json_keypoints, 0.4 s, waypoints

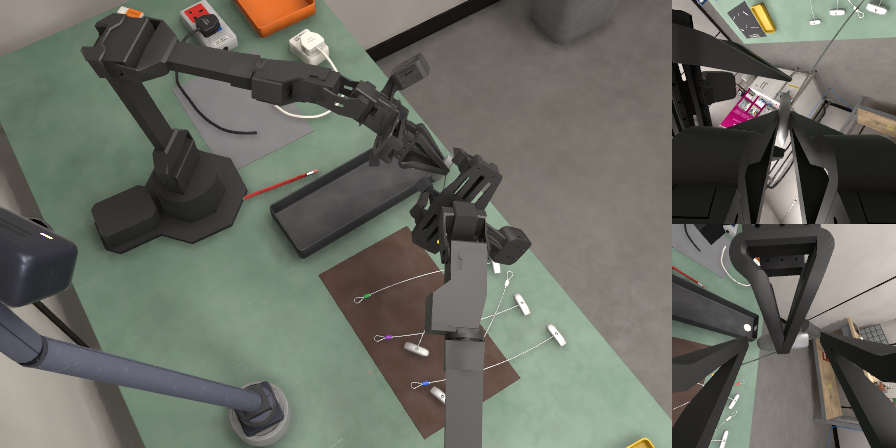R 393 101 340, 39 80 -45, 68 8 73, 66. L 395 112 340, 54 -73 -42, 49 68 -55, 8. Camera 28 -349 1217, 18 45 -87, 89 -46 -5
{"right": {"points": [345.2, 5.1, 394.2, 363.5, 97.5, 308.4, 421.5, 104.5, 371.3]}, "left": {"points": [330.0, 199.1, 390.1, 401.9, 121.3, 332.1, 388.3, 102.3, 347.3]}}

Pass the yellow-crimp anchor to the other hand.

{"right": {"points": [344.4, 3.7, 394.0, 362.7, 96.1, 308.3, 420.6, 103.2, 371.0]}, "left": {"points": [330.1, 199.1, 390.1, 400.0, 118.6, 334.2, 390.2, 105.0, 345.1]}}
